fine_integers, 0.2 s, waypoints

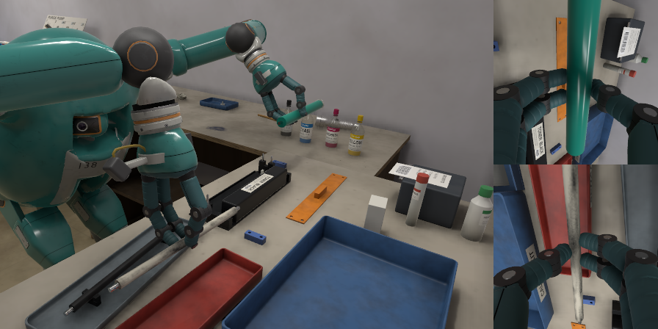R 630 -248 94, 27 -2 -96, -96 6 -27, 5, tips 0 -12 145, 12 11 146, -12 11 146. L 570 233 153, 71 2 -70, 70 0 71, 16, tips 0 20 146, 12 -14 144, -12 -13 144. Camera 910 -567 379, -47 79 -39, 85 52 5
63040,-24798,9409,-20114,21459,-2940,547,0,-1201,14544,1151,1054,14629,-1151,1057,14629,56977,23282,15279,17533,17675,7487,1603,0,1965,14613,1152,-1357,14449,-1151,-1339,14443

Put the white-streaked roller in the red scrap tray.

64685,-29500,8745,-20365,21910,-2302,0,0,579,13662,1151,-149,14059,-1151,-147,14060,56965,23270,15275,17543,17677,7498,153,0,7,13825,1152,303,13710,-1151,226,13782
